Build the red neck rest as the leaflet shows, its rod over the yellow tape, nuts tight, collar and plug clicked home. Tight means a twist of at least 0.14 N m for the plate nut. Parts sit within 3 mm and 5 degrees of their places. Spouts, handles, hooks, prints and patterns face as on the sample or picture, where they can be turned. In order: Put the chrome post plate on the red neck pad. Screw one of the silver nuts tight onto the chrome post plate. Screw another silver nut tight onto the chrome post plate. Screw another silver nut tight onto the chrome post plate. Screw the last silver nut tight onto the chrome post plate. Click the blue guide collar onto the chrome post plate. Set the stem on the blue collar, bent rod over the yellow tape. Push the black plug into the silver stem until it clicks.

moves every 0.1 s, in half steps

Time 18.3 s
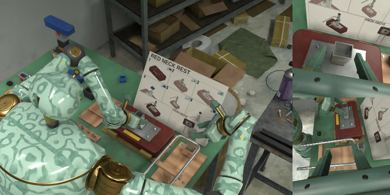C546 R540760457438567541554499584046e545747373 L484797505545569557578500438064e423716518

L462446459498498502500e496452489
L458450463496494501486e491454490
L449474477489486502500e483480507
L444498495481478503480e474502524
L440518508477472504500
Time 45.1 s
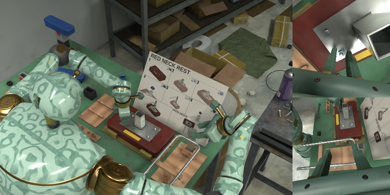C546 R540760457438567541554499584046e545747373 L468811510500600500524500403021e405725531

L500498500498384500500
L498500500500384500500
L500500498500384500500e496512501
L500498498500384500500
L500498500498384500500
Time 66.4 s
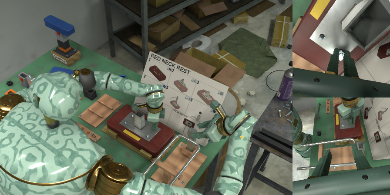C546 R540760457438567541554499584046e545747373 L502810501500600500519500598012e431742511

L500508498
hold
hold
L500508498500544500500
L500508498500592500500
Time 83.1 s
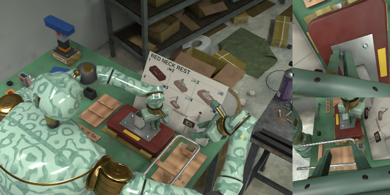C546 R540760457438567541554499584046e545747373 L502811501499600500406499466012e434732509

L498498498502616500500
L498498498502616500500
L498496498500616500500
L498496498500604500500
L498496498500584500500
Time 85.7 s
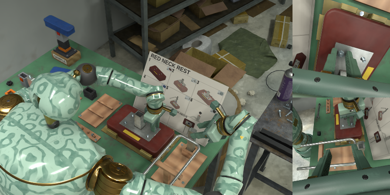C546 R540760457438567541554499584046e545747373 L502811500500600500451500413021e434734510

L498498500500384500500
L498498500500384500500
L500500500500384500500
L500500500500384500500
L500498500500384500500
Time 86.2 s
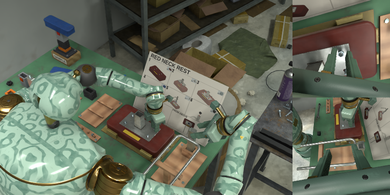C546 R540760457438567541554499584046e545747373 L502811500500600500551500414021e433735510

L498498500500384500500
L498500500500384500500
L498500500500386500500
L500498500500386500500
L500498500500384500500
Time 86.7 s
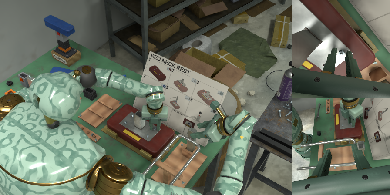C546 R540760457438567541554499584046e545747373 L502811501499600500600501500021e433737511

L498500500498384500500
L498500500498384500500
L500498500500396500500
L500498498500416500500
L498500498500444500500
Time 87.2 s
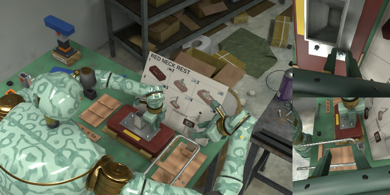C546 R540760457438567541554499584046e545747373 L502811501500600500558500582021e432740511

L498500500500474500500
hold
hold
L500498498500500500479
hold
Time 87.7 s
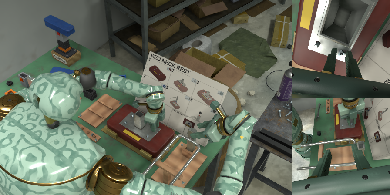C546 R540760457438567541554499584046e545747373 L502811500500600500548500588015e432740511

hold
hold
L498498500500526500500
L498498500500570500500
L498498500500602500500
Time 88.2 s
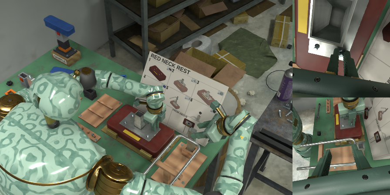C546 R540760457438567541554499584046e545747373 L502811501500600500566500575012e432739511

L498498498500614500500
L498498498502616500500
L498498498502616500500
L498498498500616500500
L498498498500616500500
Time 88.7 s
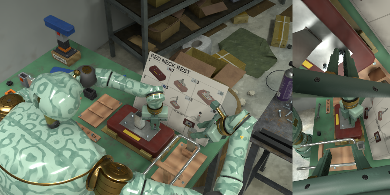C546 R540760457438567541554499584046e545747373 L502811501499600500600501492012e433737510

L498498498500616500500
L498498498500614498500
L498498498500614498500
L498498498500616500500
L500498498500616500500
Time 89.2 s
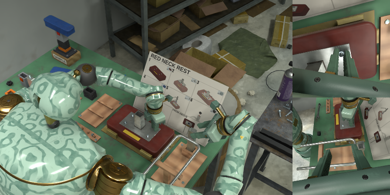C546 R540760457438567541554499584046e545747373 L502811501500600500543500410012e433734510

L500498498500616500500
L500498498500616500500
L498498498502616498500
L498498498500616498500
L498498498500616500500
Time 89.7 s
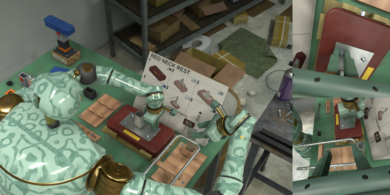C546 R540760457438567541554499584046e545747373 L502811501500600500435500424012e434732510

L498498498500616500500
L498498498500616500500
L498498498502616500500
L498498498502614500500
L499498496500614500500
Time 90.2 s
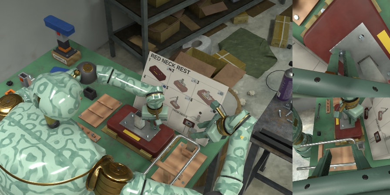C546 R540760457438567541554499584046e545747373 L502811501500600500402500517012e434731509

L498498498500616500500
L498498498500606500500
L498498498500584500500
L498498498500556500500
L498498498500526500500
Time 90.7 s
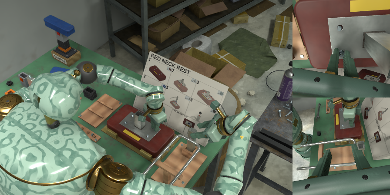C546 R540760457438567541554499584046e545747373 L502811501500600500446500584012e435730509

hold
hold
L498498498500498500510
L498498498500498500509
hold
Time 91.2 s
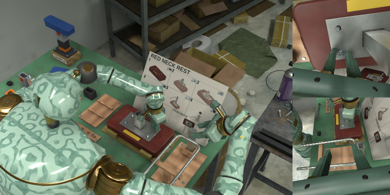C546 R540760457438567541554499584046e545747373 L502811501500600500448500586022e435730509

hold
L500498500500492500500
L500498500500454500500
L500498500500412500500
L498498500500388500500
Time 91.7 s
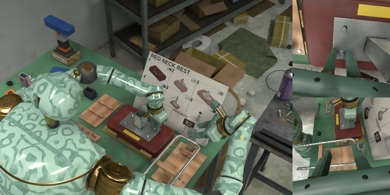C546 R540760457438567541554499584046e545747373 L502811500500600500424500565021e435731509

L498500500500384500500
L498500500500384500500
L500500500500384500500
L500498500500384500500
L498500500500386500500e495512505
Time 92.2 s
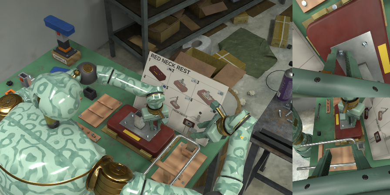C546 R540760457438567541554499584046e545747373 L502811501499600500403500477021e435731509

L498500500498386500500
L498500500498384500500
L500498500500384500500
L498498498500384500500
L500498498500384500500
